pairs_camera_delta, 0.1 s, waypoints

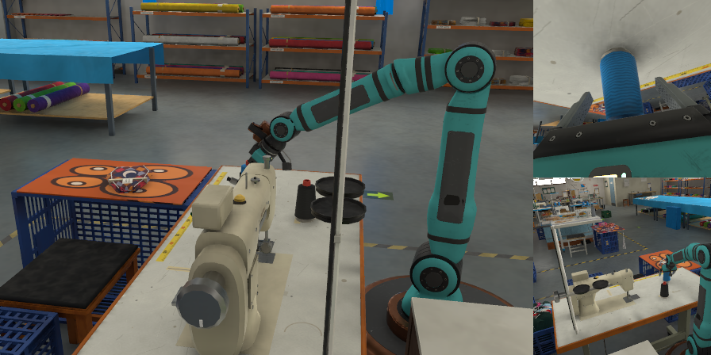R -61 -2 1719, -54 69 48, -39 31 -87, 110. Camera 640, 1 -94 -33

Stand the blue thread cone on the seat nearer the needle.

position x=-7 y=+9 z=+7 rotation rx=-0.2 ry=+0.0 rz=-0.1
